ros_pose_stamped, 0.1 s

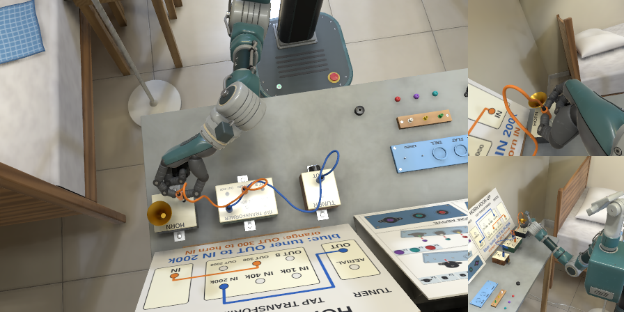R 634 -465 92, 79 -24 -56, -28 -96 2, 3, tips 18 33 106, 19 58 108, 7 45 65, -10 43 57, -21 41 52. Camera 784 -353 835, -28 1 -96, 16 99 -3
pose: {position: {x: 0.6338, y: -0.4654, z: 0.0917}, orientation: {x: 0.875, y: -0.121, z: 0.463, w: 0.075}}
gripper: {position: 0.0028}
thumb: {thumb_x: 0.0177, thumb_y: 0.0335, thumb_z: 0.1063}
index: {index_x: 0.0191, index_y: 0.0579, index_z: 0.1081}
middle: {middle_x: 0.0066, middle_y: 0.0446, middle_z: 0.0646}
ring: {ring_x: -0.0100, ring_y: 0.0426, ring_z: 0.0574}
little: {little_x: -0.0214, little_y: 0.0410, little_z: 0.0520}

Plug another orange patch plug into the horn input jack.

pose: {position: {x: 0.6350, y: -0.4652, z: 0.0868}, orientation: {x: 0.875, y: -0.121, z: 0.463, w: 0.075}}
gripper: {position: 0.0004}
thumb: {thumb_x: 0.0179, thumb_y: 0.0362, thumb_z: 0.1051}
index: {index_x: 0.0193, index_y: 0.0531, index_z: 0.1057}
middle: {middle_x: 0.0066, middle_y: 0.0446, middle_z: 0.0644}
ring: {ring_x: -0.0104, ring_y: 0.0425, ring_z: 0.0570}
little: {little_x: -0.0215, little_y: 0.0415, little_z: 0.0512}
